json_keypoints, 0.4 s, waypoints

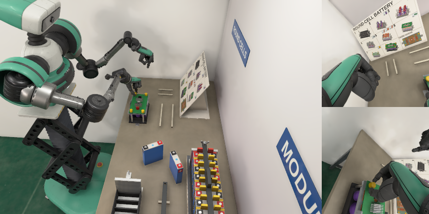R 379 239 901, 24 -6 -97, 27 96 0, 8, tips 15 31 124, 16 62 126, 7 45 63, -10 43 56, -22 42 51. L 447 369 1016, 4 -3 -100, -96 -29 -2, 0, tips 21 -44 80, 18 -46 124, 6 -44 74, -10 -41 66, -22 -39 60. Base. Camera 594 -916 1785, -4 76 -65, 100 6 1
{"right": {"points": [350.1, 246.1, 1017.3, 375.3, 225.2, 901.1, 382.8, 251.9, 901.2], "thumb": [15.2, 30.6, 124.3], "index": [15.6, 61.7, 125.7], "middle": [6.8, 44.7, 63.2], "ring": [-10.5, 43.3, 55.7], "little": [-22.0, 42.1, 51.2]}, "left": {"points": [442.8, 373.1, 1135.5, 437.5, 366.3, 1015.4, 456.6, 372.2, 1015.9], "thumb": [21.1, -43.9, 80.4], "index": [17.7, -46.0, 123.9], "middle": [5.9, -43.6, 74.3], "ring": [-9.7, -40.6, 66.1], "little": [-22.1, -38.9, 59.9]}, "base": [0.0, 0.0, 0.000]}

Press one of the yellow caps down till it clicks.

{"right": {"points": [350.1, 246.5, 1024.9, 371.8, 213.0, 908.6, 386.3, 264.9, 908.8], "thumb": [15.1, 10.7, 124.3], "index": [14.9, 81.8, 125.6], "middle": [6.8, 44.7, 68.5], "ring": [-10.4, 40.7, 63.5], "little": [-20.9, 39.6, 56.6]}, "left": {"points": [439.5, 355.4, 1118.9, 437.2, 343.5, 999.1, 457.2, 343.4, 1000.3], "thumb": [20.7, -44.6, 80.6], "index": [17.4, -48.3, 125.0], "middle": [5.9, -43.6, 74.2], "ring": [-9.9, -39.9, 66.7], "little": [-21.8, -39.1, 59.5]}}
